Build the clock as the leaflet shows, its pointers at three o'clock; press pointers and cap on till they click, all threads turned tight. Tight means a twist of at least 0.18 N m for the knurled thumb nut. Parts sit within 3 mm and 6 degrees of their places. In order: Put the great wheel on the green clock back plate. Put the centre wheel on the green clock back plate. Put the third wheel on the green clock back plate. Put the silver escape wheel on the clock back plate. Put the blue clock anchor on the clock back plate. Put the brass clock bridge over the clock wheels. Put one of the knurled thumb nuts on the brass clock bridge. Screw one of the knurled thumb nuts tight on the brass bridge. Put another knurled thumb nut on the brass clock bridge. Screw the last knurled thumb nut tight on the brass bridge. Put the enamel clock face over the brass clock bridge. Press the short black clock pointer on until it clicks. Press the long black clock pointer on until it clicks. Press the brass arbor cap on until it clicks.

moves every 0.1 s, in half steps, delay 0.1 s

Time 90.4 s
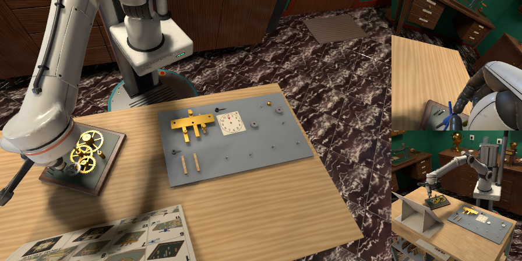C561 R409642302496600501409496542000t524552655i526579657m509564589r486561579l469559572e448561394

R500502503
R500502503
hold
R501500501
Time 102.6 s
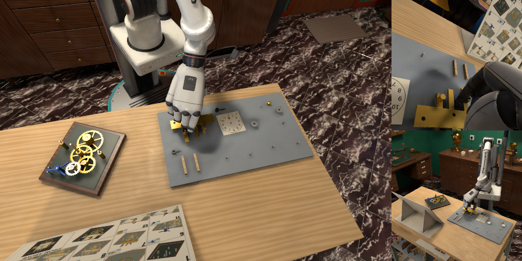C561 R506656348500600500481500402025t522534677i521600678m509561605r486557594l469556585e459532450

Rt499504500i500496500
Rt499504500i500496500
Rt500505500i500496500
Rt500505500i500496500
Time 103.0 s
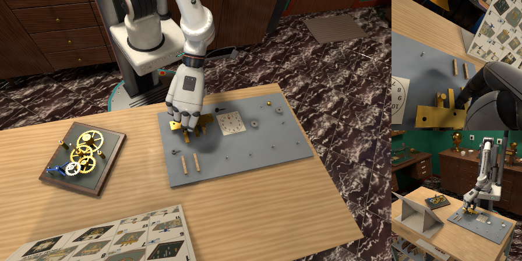C561 R506656348500600500481500402021t522537677i522597678m509561605r486557594l469556585e459532450

Rt500500499i500495500
Rt500505498i500496499r500500499
Rt501515497i502487497m500500496r500500496l501500497
Rt502525494i503479494m500499495l501501496
Rt501526493i503477493m500500495r500500496l501501496
Rt502526493i503476493m500500495r500500496l501501496
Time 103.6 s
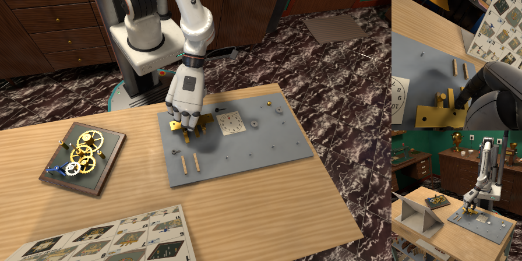C561 R506656348500600500481500402017t522540676i522595678m509561600r486557590l470556581e459532450

Rm500500495r500500496
Rm500500496r500501496l500501497
R499490501m500500496r500501496l500501497
R499476501m500500496r500501496l500501497
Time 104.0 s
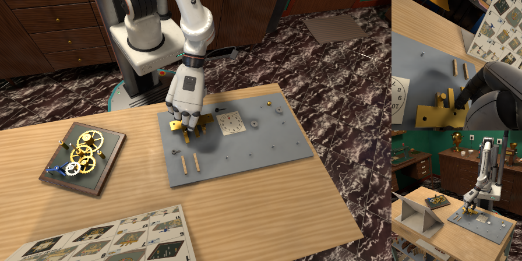C561 R506656348500600500481500402017t522540677i522595678m509561595r486558585l470558576e458532450

R496452499i503475493m500501496r500501496l500501497
R487432496500502500500
R466416489500506500500m500502498r499502498l500501498
R440416481500510500500
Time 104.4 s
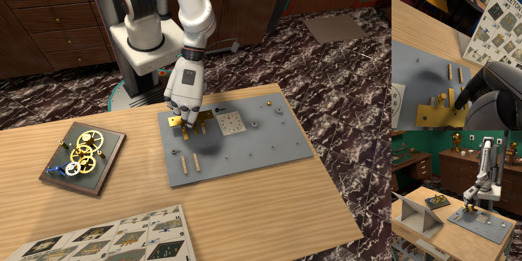C561 R503644347500600500479499402018t522540677i521596678m509563590r486559581l469559573e454531456

R419426471500514500500
R408442466500516500500t502526492i505474492m500501499r500502499
R402456463501518501500
R401464464500518503500
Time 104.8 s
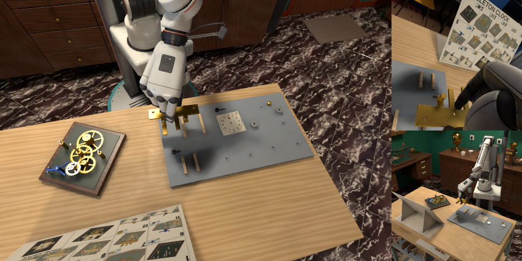C561 R487632341501600500470500405018t522540677i522596678m509564589r486561580l469559572e451531461

R396470463499518501500
R396476463499518501500
R393482463499520504500
R395488462499520504500
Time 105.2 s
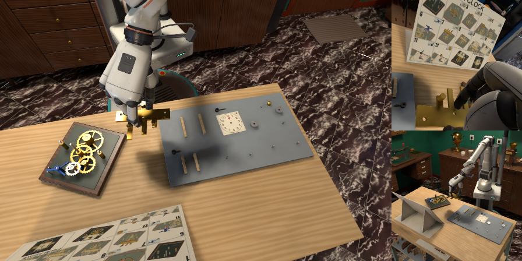C561 R465626332501600501458501409019t522540677i523596678m509565589r486561580l469559572e452531459

R395494462497518503500
R392496462497518503500
R396502463499518504500
R396506463499520504500
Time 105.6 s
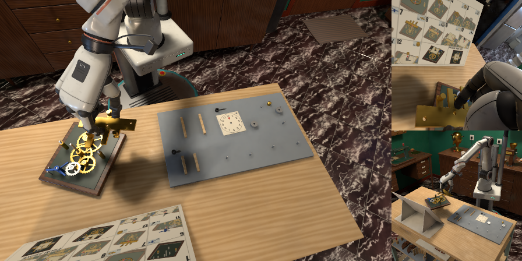C561 R440626323501600501444501417019t522540677i523596678m509565589r486561580l469559572e452531451

R405514466497518503500
R420520470497514503500
R449528481497510503500
R473530490
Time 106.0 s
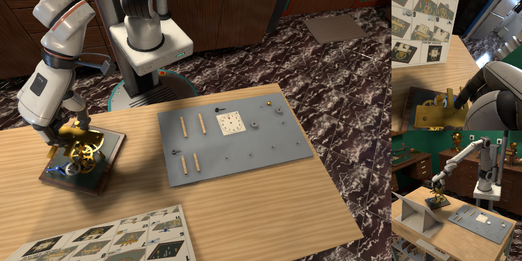C561 R423631316501600501436501423018t522540677i523596678m509565589r486561580l469559572e450533442

R490518499499502504500
hold
hold
hold
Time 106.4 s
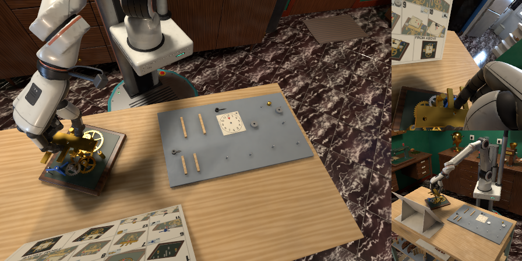C561 R422633316500600500435500424018t522540677i523596678m509565589r486561580l469559572e450533440

hold
hold
hold
R501496501t503525493i502474492
hold
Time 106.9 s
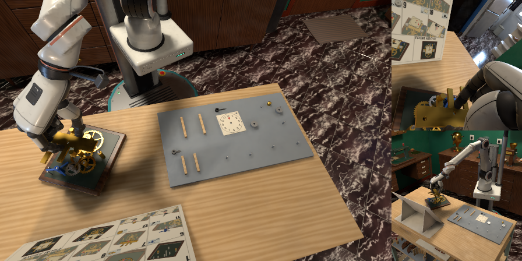C561 R422633316499600500435500424019t522540677i522596678m509565589r486561580l469559572e450533440

hold
hold
R501498501497498500500
R503502503496496501500
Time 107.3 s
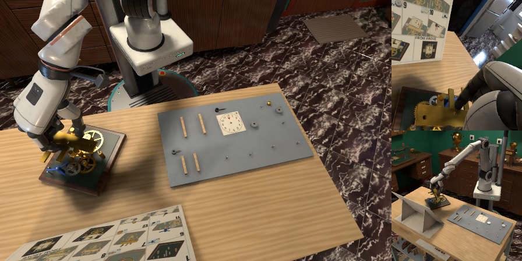C561 R422634315499600499436499423019t522540677i521596678m509564589r486561580l469559572e450533441

R503504503497496503500
R503504503
R501502501
R500502503
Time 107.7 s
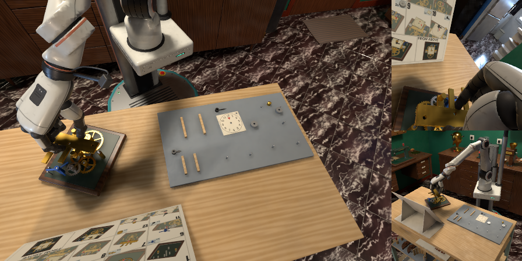C561 R423635316498600498437498422019t522540677i521596678m509564589r486561580l469559572e450533441

R499502501
R499502501
R500504503
R501506501
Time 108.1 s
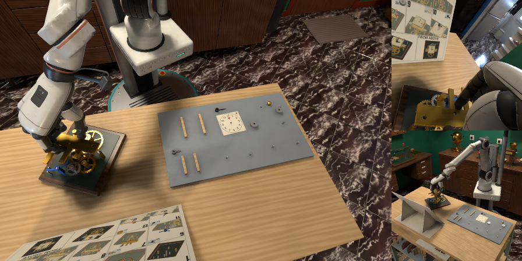C561 R423637316498600498437498422019t522540677i521595678m509564589r486561580l469559572e450533441

R501508501
R500508500
R499506501
R500506503
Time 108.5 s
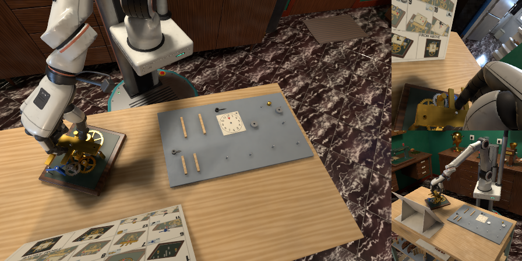C561 R423639316498600499437498422019t522540677i521595678m509564589r486561580l469559572e450533440

R501508501t501526492i504474492
R500508500
R500506500
R499506501
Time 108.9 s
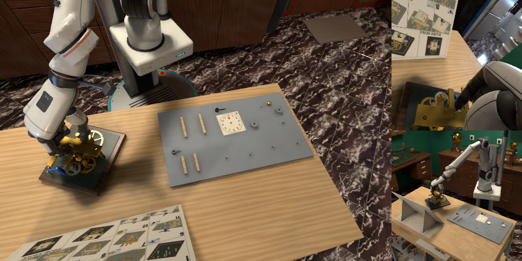C561 R423642316498600499437498422019t522540677i521595678m509564589r486561580l469559572e449534439

R500508503
R501508501
R501506501
R500504500
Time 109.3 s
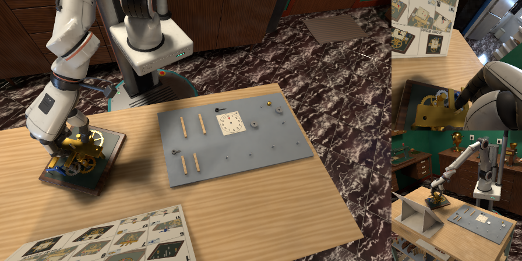C561 R423644316498600499437498422019t522540677i521595678m509564589r486561580l469559572e449534438

R499502501
R499502501
R500502503
R501502501
